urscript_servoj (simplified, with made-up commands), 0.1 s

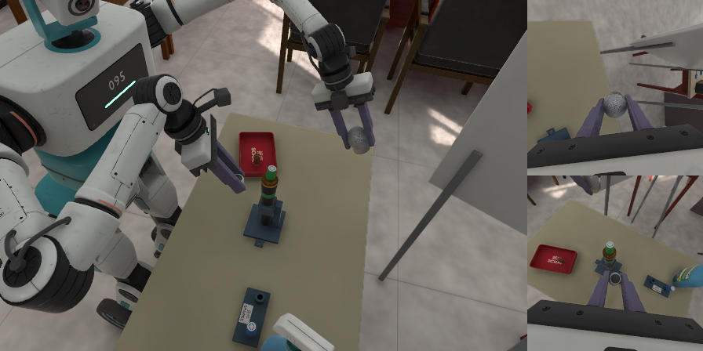R joints 92 29 -71 123 -105 93 63, 435 -30 217, 44 23 -87, 47 -88 1, 27. L joints 118 36 -117 85 -88 61 142, 648 215 207, 50 -2 -87, 86 5 50, 47. Torso joints 362. Base. Camera 637 -461 803, -21 61 -76, 92 38 5
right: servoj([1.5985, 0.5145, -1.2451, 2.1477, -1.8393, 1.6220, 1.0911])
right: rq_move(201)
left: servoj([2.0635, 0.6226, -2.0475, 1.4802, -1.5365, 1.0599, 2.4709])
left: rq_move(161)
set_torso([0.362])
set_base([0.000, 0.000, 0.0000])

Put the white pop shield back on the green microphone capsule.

right: servoj([1.6847, 0.4366, -1.2090, 1.9945, -1.7654, 1.6375, 1.0163])
right: rq_move(214)
left: servoj([2.0619, 0.6235, -2.0483, 1.4815, -1.5378, 1.0574, 2.4717])
left: rq_move(180)
set_torso([0.363])
